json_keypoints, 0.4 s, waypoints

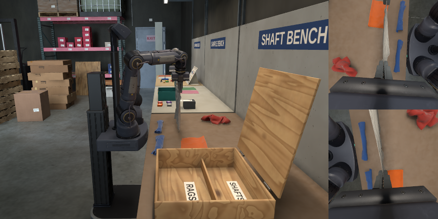R 404 -96 1103, 0 18 -98, 100 -1 0, 2. L 396 134 1129, 2 -40 -92, -100 -1 -2, 2. Base. Camera 287 -1751 1374, 1 97 -23, 100 -1 -1
{"right": {"points": [403.3, -118.1, 1221.4, 392.6, -96.0, 1103.5, 414.6, -96.1, 1103.5]}, "left": {"points": [394.3, 182.4, 1238.9, 385.6, 134.3, 1128.8, 407.1, 134.5, 1129.1]}, "base": [0.0, 0.0, 0.000]}

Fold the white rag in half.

{"right": {"points": [397.9, -118.5, 1233.0, 387.4, -106.0, 1113.6, 408.7, -106.0, 1113.7]}, "left": {"points": [394.8, 178.3, 1228.2, 384.4, 127.6, 1119.5, 405.9, 127.6, 1119.5]}, "base": [0.1, 1.1, 0.000]}
